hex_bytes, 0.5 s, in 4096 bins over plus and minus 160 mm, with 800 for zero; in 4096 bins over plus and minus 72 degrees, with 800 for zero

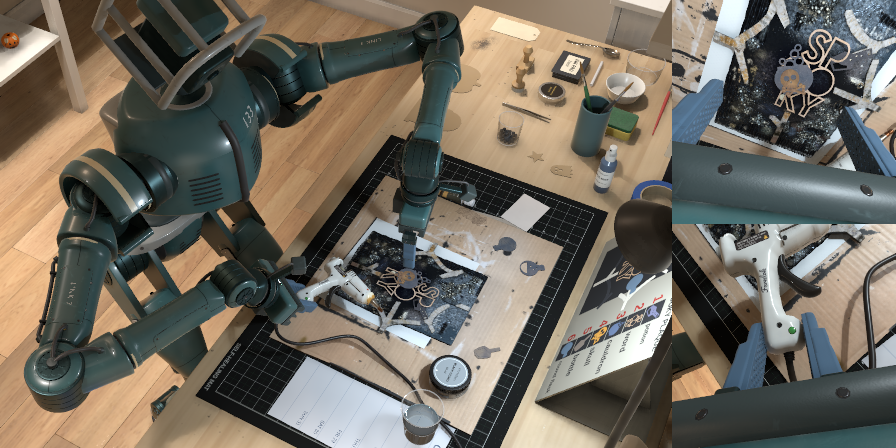R -64 1259 953, 51 75 42, 52 12 -84, 32. L 145 1226 1065, 2 100 1, -30 1 -95, 103. Base. Camera 1345, 0 74 67, 100 0 0

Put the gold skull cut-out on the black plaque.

BD35C9BA388A7EC93DFFF81E7487F57F87EFD4E000800800800
